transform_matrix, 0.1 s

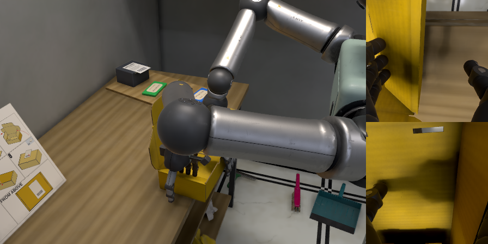R 458 -72 17, 2 0 -100, -100 6 -2, 107, tips 0 -63 144, 23 61 146, 0 61 146, -23 62 147. L 508 101 58, -1 -7 -100, 8 99 -7, 101, tips 0 59 145, 23 -59 146, 0 -59 147, -23 -59 147. Base. Camera 201 864 799, 30 -79 -54, -94 -35 -2
right matrix: -0.059 -0.998 0.018 0.458 -0.998 0.060 0.001 -0.072 -0.002 -0.018 -1.000 0.017; gripper: 0.107; thumb: 0.000 -0.063 0.144; index: 0.023 0.061 0.146; middle: 0.000 0.061 0.146; ring: -0.023 0.062 0.147
left matrix: -0.996 0.084 -0.010 0.508 0.084 0.994 -0.074 0.101 0.003 -0.075 -0.997 0.058; gripper: 0.101; thumb: 0.000 0.059 0.145; index: 0.023 -0.059 0.146; middle: 0.000 -0.059 0.147; ring: -0.023 -0.059 0.147
base: 0.000 0.000 0.000

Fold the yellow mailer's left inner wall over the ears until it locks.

right matrix: -0.057 -0.998 -0.031 0.457 -0.998 0.057 0.002 -0.073 0.000 0.031 -1.000 0.007; gripper: 0.105; thumb: 0.000 -0.062 0.146; index: 0.023 0.060 0.147; middle: 0.000 0.061 0.147; ring: -0.023 0.061 0.147
left matrix: -0.996 0.084 -0.006 0.509 0.083 0.994 0.074 0.103 0.012 0.073 -0.997 0.050; gripper: 0.100; thumb: 0.000 0.060 0.145; index: 0.023 -0.057 0.146; middle: 0.000 -0.058 0.147; ring: -0.023 -0.058 0.147
